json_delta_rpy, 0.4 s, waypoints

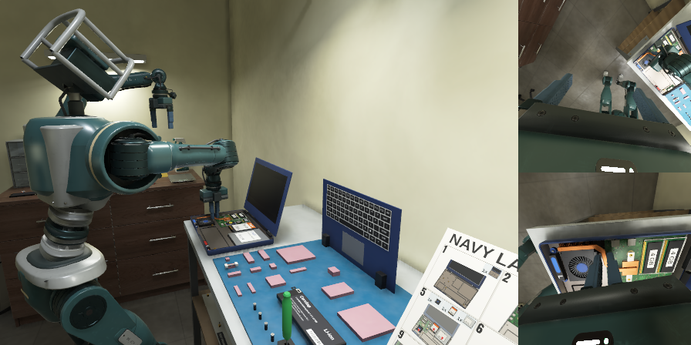R 524 -9 26, 0 0 -100, 93 -36 0, 10. L 472 250 406, 0 0 -100, 0 -100 0, 110. Base. Camera -335 -930 490, 77 60 -21, 62 -79 -1

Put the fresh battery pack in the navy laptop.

{"right": {"position": {"x": -1.3, "y": -1.4, "z": 11.1}, "rotation": {"roll": -0.2, "pitch": 0.1, "yaw": 0.0}, "grip": 0.20}, "left": {"position": {"x": -0.1, "y": 0.0, "z": 0.0}}, "base": {"forward": -0.1, "left": -0.1, "turn_left": 0.0}}
